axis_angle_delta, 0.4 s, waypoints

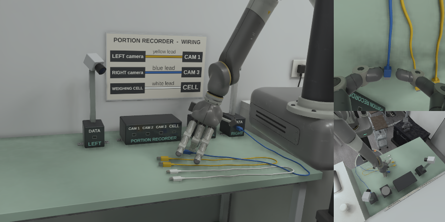R 523 185 823, 7 29 -95, -91 41 6, 22, tips 0 -24 158, 30 125 157, 0 21 160, -30 123 158. Camera -496 476 1225, 95 -18 -25, -17 -98 4

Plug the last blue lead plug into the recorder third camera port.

position: 0.0 -0.1 -1.9; rotation: -0.43 -0.60 -0.67 0.7; gripper: 2.2; thumb: 0.0 0.0 0.0; index: 0.0 0.0 0.0; middle: 0.0 0.0 0.0; ring: 0.0 0.2 -0.2
